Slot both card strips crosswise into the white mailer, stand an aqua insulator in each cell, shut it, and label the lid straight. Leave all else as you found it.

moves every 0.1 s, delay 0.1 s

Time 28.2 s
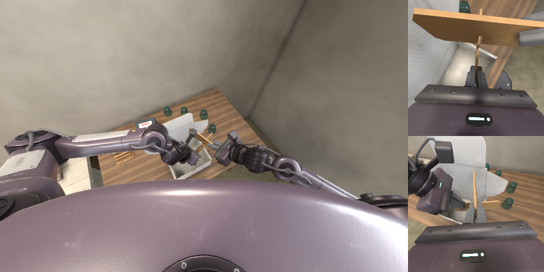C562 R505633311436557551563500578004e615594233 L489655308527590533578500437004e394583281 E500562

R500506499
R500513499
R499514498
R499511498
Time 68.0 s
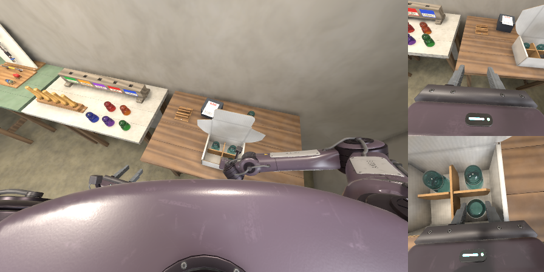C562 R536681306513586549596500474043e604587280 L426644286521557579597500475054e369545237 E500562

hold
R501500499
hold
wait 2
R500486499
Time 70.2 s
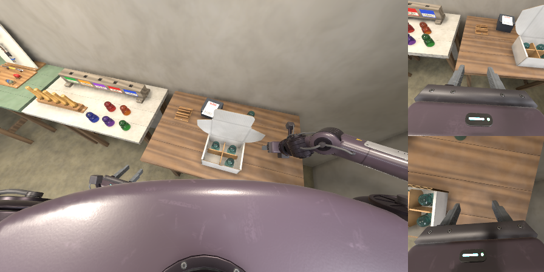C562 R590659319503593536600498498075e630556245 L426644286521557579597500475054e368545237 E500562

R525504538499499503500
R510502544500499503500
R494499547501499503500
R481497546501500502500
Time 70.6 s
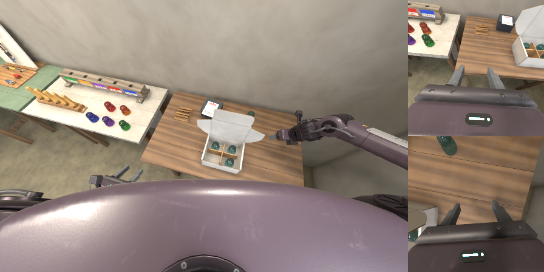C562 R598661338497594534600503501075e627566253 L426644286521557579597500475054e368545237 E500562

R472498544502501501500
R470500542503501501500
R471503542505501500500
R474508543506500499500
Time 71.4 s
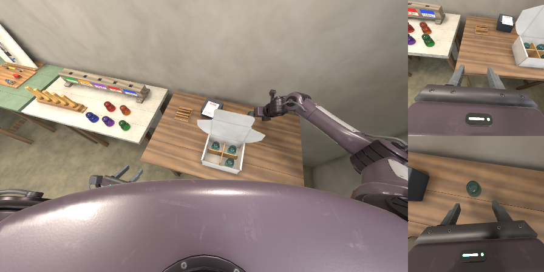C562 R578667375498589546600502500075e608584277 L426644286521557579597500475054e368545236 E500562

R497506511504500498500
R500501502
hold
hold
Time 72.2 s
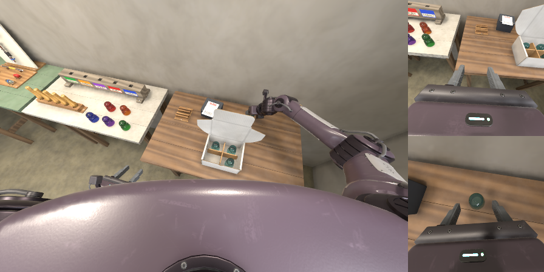C562 R577675384500587550600500500075e601588283 L426644286521557579597500475054e368545237 E500562

R501517509
R501514507
R500508504
hold
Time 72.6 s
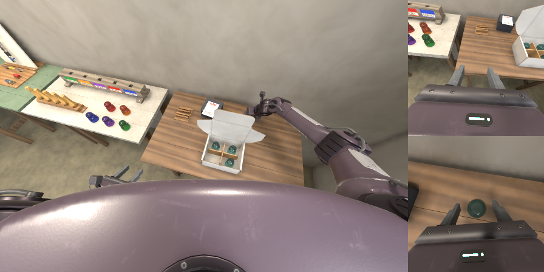C562 R576682388500587550600500500075e595590286 L426644286521557579597500475054e369545236 E500562

hold
R501499498500500500460
R501499498500500500460
R500499499500500500460
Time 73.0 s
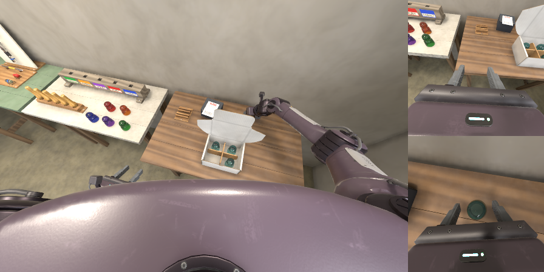C562 R577682388500587550600500500072e595590286 L426644286521557579597500475054e369545237 E500562

R500499499501500500462
hold
R500500498500500500500
hold
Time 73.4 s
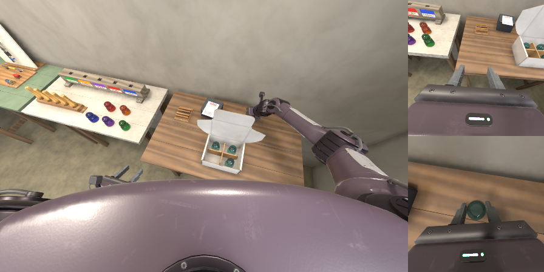C562 R577682388500586550600500500043e595590286 L426644286521557579597500475054e369545237 E500562

hold
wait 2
R501487496499500500500
R502473491498500500500
R508465479495500501500
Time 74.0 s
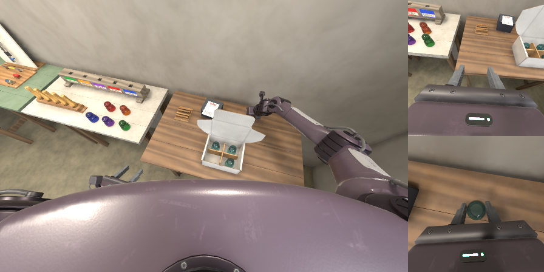C562 R577677386500587549600500500043e599588284 L426644286521557579597500475054e369545236 E500562

R512467464492499501500
R518472456493499501500
R523479453495499501500
R526486452497500501500
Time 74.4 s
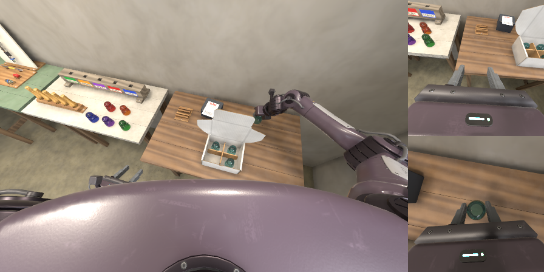C562 R584665369499592540600501501043e613581273 L426644286521557579597500474054e368545237 E500562

R527491452
R525495452500501501500
R522498451501501502500
R516499449502501502500
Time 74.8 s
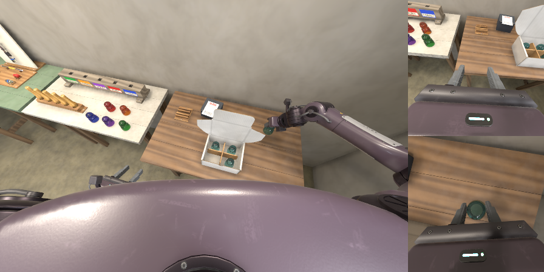C562 R595663347498592540600503500043e625570256 L426644286521557579597500474054e368545237 E500562

R508498448502502501500
R493495450503502501500
R478492454503503501500
R466490461503503501500
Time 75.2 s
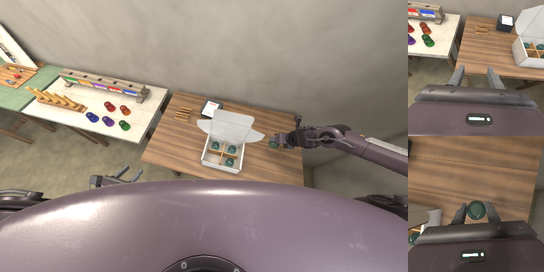C562 R592662326498590544600504496043e630556244 L426644286521557579597500475054e368545237 E500562

R459489468504503501500
R454489474504503501500
R451489479503503501500
R450490484503503501500
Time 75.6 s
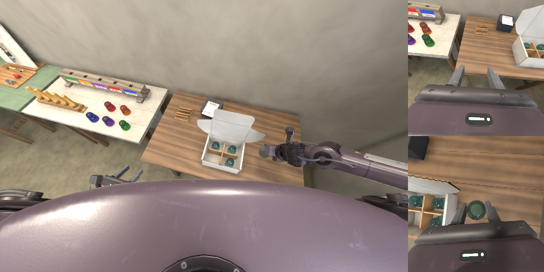C562 R573657314499587549600506492043e631556243 L426644287521557579597500475054e368545237 E500562

R449492487503504501500
R447494490502504500500e488543517
R447495494502504499500
R448497498502505499500
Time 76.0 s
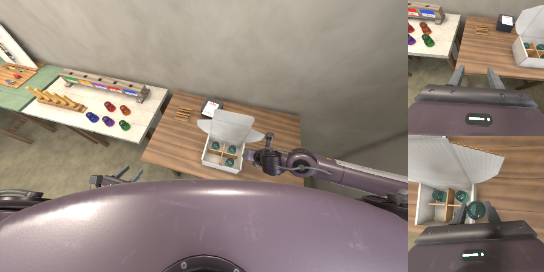C562 R550654310502585552599506486043e625574250 L426644287521557579597500475054e368545237 E500562

R449500500501505499500
R452502502500504498500
R455503503499504498500
R457504503498504498500
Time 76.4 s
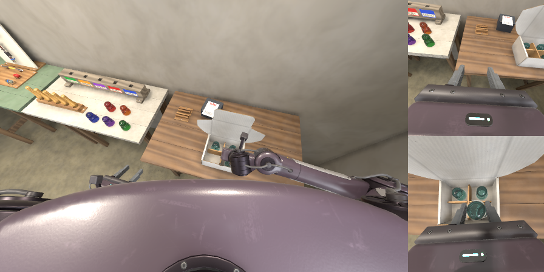C562 R528655311508585551598503479043e608599256 L426644286521557579597500475054e369545237 E500562

R459504504498504498500
R466504504498503499500
R476503503499502499500
R488501501
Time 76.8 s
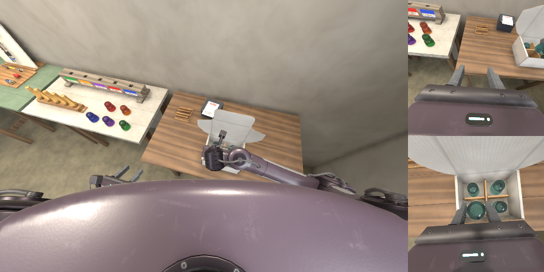C562 R513657313513587548597500474043e591611260 L426645286521557579597500475054e369545237 E500562

hold
hold
hold
R501510499
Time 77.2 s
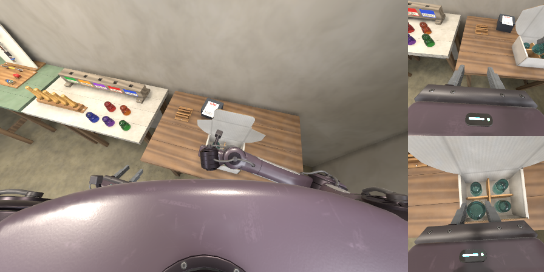C562 R512657313513587548597500474043e590611261 L426644286521557579597500475054e369545237 E500562

R500521499
R500525499
R501526499
R502527499500501501500
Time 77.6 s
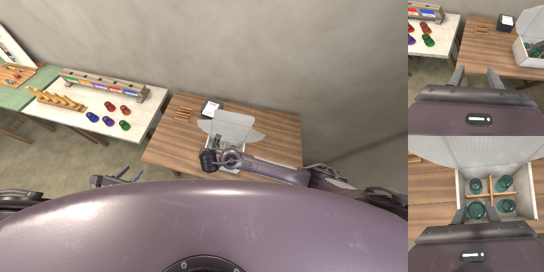C562 R512668313513586548597500474043e591607267 L426645286521557579597500475054e369545237 E500562

R501526499
R501522499
R501518499
R500513498
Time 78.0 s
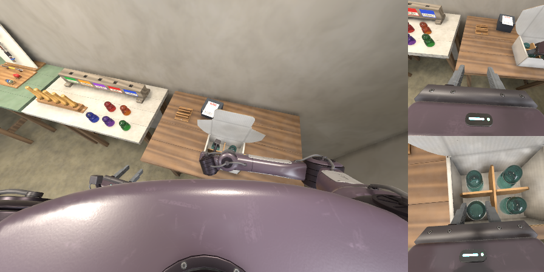C562 R512679313513587548596500473043e590605273 L426644286521557579597500475054e369545237 E500562

R500509498500500500510
R501504499
R501501499
hold
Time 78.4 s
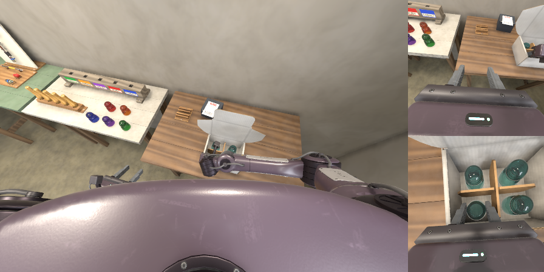C562 R512682313513586548596500473047e589605274 L426644286521557579597500475054e369545237 E500562

hold
hold
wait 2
R501488499
R501475499
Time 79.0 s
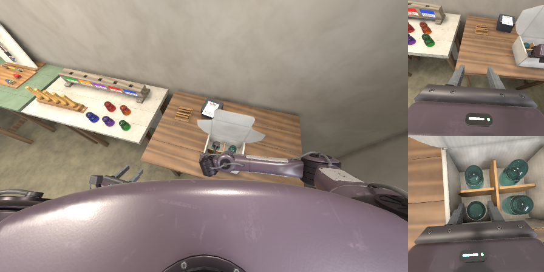C562 R512680313513587548596500473053e589605273 L426645286521557579597500475054e369545237 E500562

R501466499
R501463499
R501469499
R501478499
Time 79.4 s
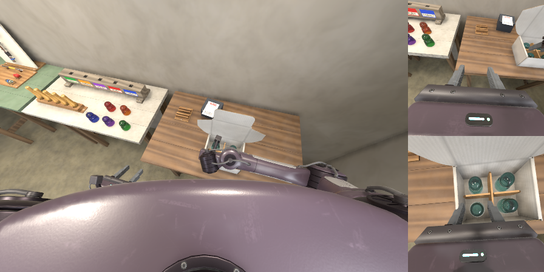C562 R512665313513587548596500473053e591609265 L426644286521557579597500475054e369545237 E500562

R501488500
R501496500
R501499500500500500500
hold
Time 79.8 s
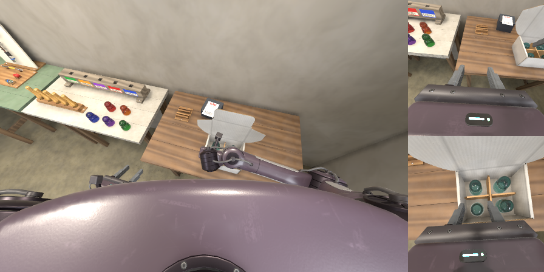C562 R512662313513587548596500473053e591610263 L426645286521557579597500475054e369545237 E500562

hold
B499500499
B493501490
B483503473
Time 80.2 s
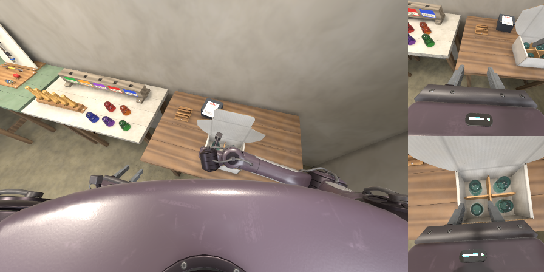C562 R512662313513587548596500473053e590610262 L426645286521557579597500475054e369545236 E500562

B472505456
B464506445
B461507442
B464507446
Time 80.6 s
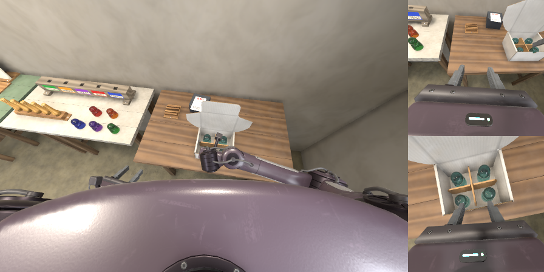C562 R512662313513587548596500473053e590610263 L426644286521557579597500474054e368545237 E500562

B471505456
B483503472
hold
hold
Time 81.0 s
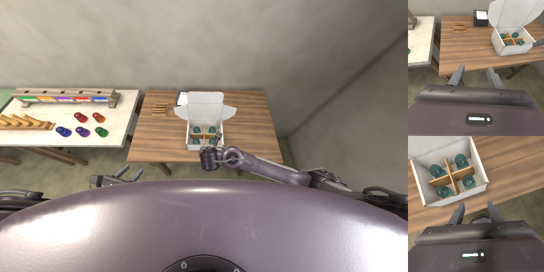C562 R512662314513586549596500473053e590610265 L426644287521557579597500475054e369545239 E500562

hold
hold
hold
hold
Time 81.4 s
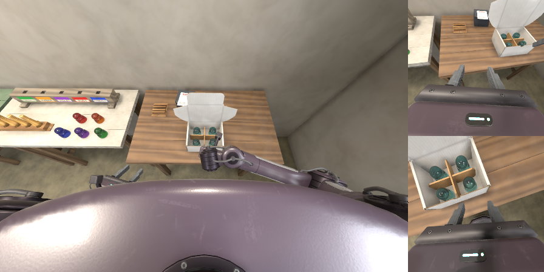C562 R512662313513587548596500473053e590610262 L426644286521557579597500475054e369545236 E500562

hold
hold
hold
hold
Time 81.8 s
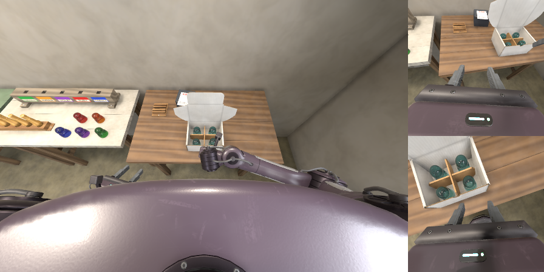C562 R512662313513587548596500473053e590610263 L426645286521557579597500475054e369545237 E500562

R502497499500495502475 L506502507499504500474
R503495500500490503500 L512505516499509500500
R505494501500487505500 L515507525498513500500
R506494502500484506500 L515506532498516499500
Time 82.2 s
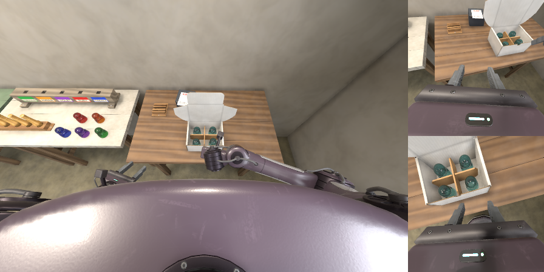C562 R513661314503587549599504486048e596607262 L430647294531558575593499463050e369544237 E500562

R509493505500482506500 L511504538499517499500
R513493507501482506500 L507502541499517500500
R517492509502482506500e534468497 L504499544500517500500
R521492511502482506500e533466493 L502496546501517500500
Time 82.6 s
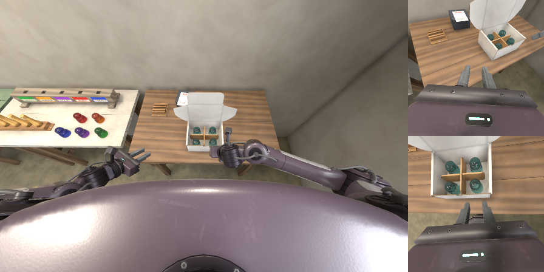C562 R518657317482586548598513514028e610595261 L433648312549558564580498440028e369545238 E500562

R526493513503483506500 L501494546502517500500
R530492517504483506500 L500493545503517500500
R533492519505482505500 L501493545503517501500
R535492522506482505500 L503493545502517501500
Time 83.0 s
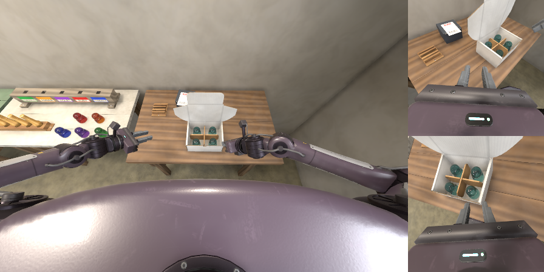C562 R531654324463581545590519540028e622579256 L433645333565556552562501421028e369556242 E500562

R537493525507483504500 L507493543502517501500
R537493526507483504500 L511494539502517501500
R537493527508483504500 L516494535501517501500
R536493528508484503500 L521495531500517501500
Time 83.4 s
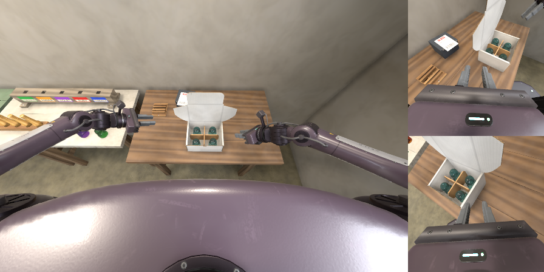C562 R547651337447573542575518564028e627569252 L438643352576555535539504408028e375571258 E500562

R532494528508483502500 L527498525500517501500
R527493528508483502500 L532499521499517501500
R520493527507483502500 L535500515498516500500
R514494526507483502500 L536501510497514500500e536492548
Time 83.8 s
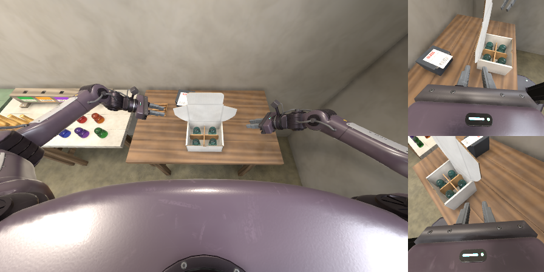C562 R559649349434567535555511583028e624571258 L451642362582555513514503401028e388574280 E500562

R505494523507483503500 L529502506498511501500e530488538
R496493520506482503500 L520500504499508501500e524490527
R485493517505482502500 L510500500499504500500e515495515
R475492515505482502500
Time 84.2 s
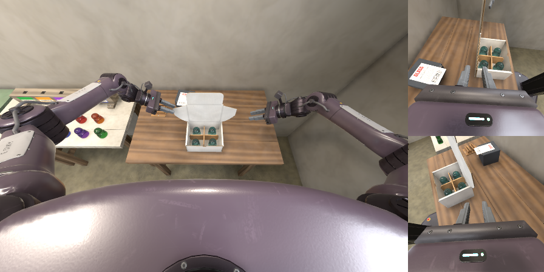C563 R558646359424561521530505595028e616574272 L460643364583556501501500400028e397570291 E500562

R466492510504483503500
R462493507503484503500
R468495504502487503500e473491534
R478495503502491502500e480489524
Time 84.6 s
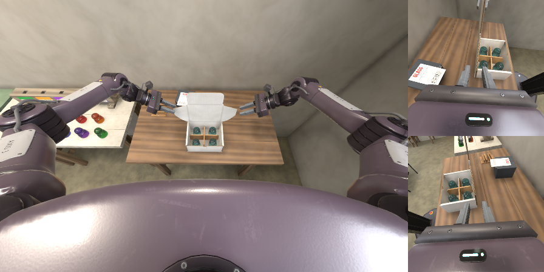C563 R544644363417556504506501600028e605572288 L461643364583556501502500400028e398570291 E500562

R490497500
R497499498500499500500
hold
hold
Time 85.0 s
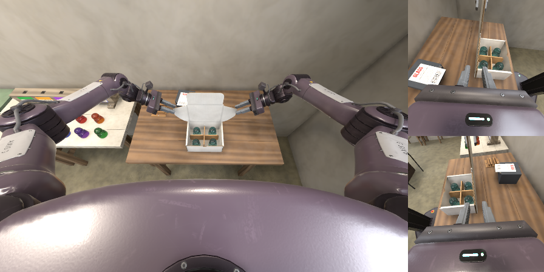C562 R541643364417556502502500600028e603570291 L461643364583556501502500400028e397570291 E500562

hold
hold
R499499497 L500499498
R498499497
hold
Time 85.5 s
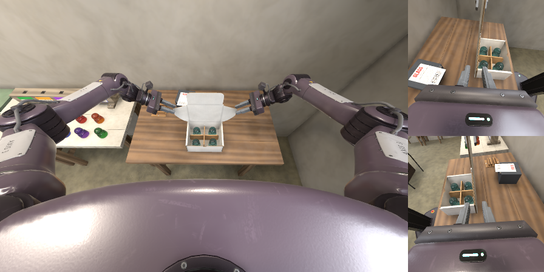C563 R541643363417556502502500600028e603571290 L461643364583556501502500400028e397570291 E500562

L500498498
hold
hold
R493503498 L506504498500501500500
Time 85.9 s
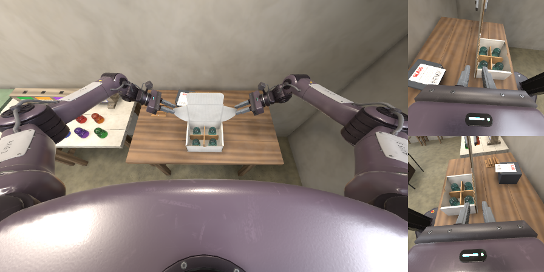C563 R541643363417556502502500600028e603571290 L461643364583556501502500400028e397570291 E500562

R487507498500499500500e491501507 L513508498e510501507
R484510498e489501509 L516510498500501500500
R484509499500499500500e487504508 L515509498
R486509498 L514508497500501500500
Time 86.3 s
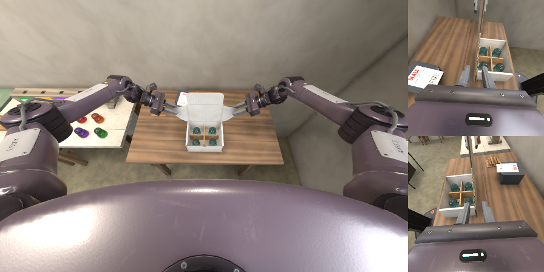C563 R535647363417556501501501600028e600572292 L466647364583556500500500400028e400572293 E500562

R489507498 L511507497
R493502498 L506503498
L502500498
R500499498
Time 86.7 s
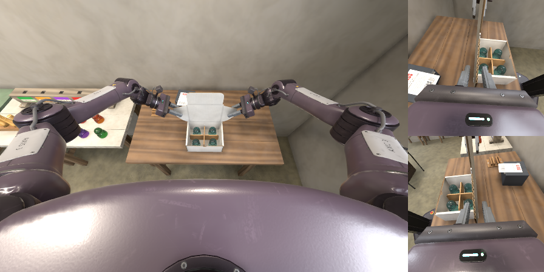C563 R531649363417556500501501600028e599573293 L470649363583556499499500400028e402573294 E500562

R500499498500500500472 L500499499500500500472
hold
hold
L500499498
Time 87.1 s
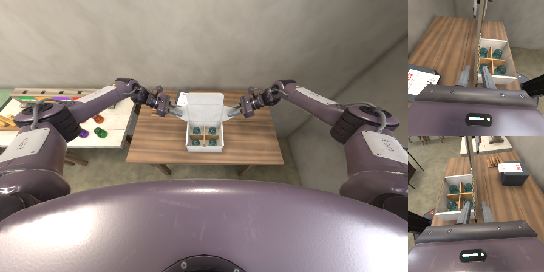C563 R531649363417556500501501600011e598573293 L470649364583556499499499400028e403573294 E500562

hold
hold
hold
hold
L500499498501499500500
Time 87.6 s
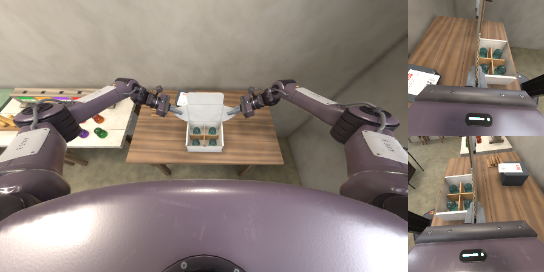C563 R531649363417556500501501600002e598573293 L470649364583556499499499400002e402573294 E500562

R499500496500504500500 L500499497501495500500
R499500495500510500500 L501499495500490500500
R499500493500515500500 L501499493500486500500
R498500492500517500500 L501499493500483500500
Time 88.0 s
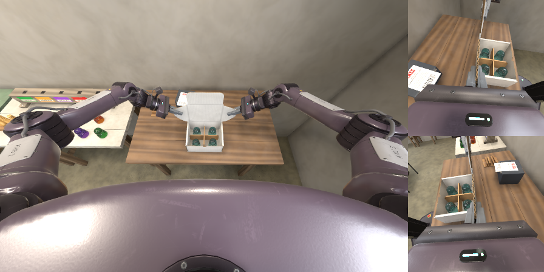C563 R531649362418556512514500599002e606576285 L470649362582556511513500401003e395576286 E500562

R498500493500519501500 L502499493500481499500
R497500494500519501500 L502499494500481499500
R497500494499519501500 L503499495500481499500
R497500494499519501500 L503499495500481499500
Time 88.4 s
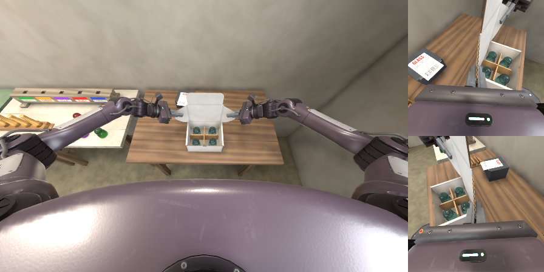C562 R531649360425556535542500591002e614580272 L470649361575556534541500409002e386580273 E500562

R497500494500519501500 L503499495500481499500
R496499495500519500500 L504499495500481499500
R496499495499519500500 L504499495500481500500
R496500495499519501500 L504499496500482500500
